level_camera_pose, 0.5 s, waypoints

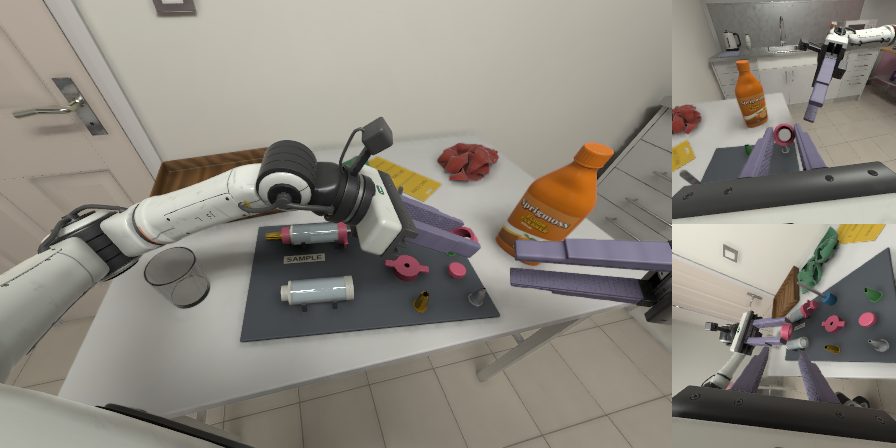R 237 261 186, -86 35 37, 39 92 4, 55. L 180 272 245, 90 43 4, 8 -9 -99, 37. Base. Head 14 45. Camera 1360, 0 71 70, 100 0 0
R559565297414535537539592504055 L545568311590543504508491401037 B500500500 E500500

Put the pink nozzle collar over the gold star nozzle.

R541555301402484513485599504055 L527552304600492495494498400027
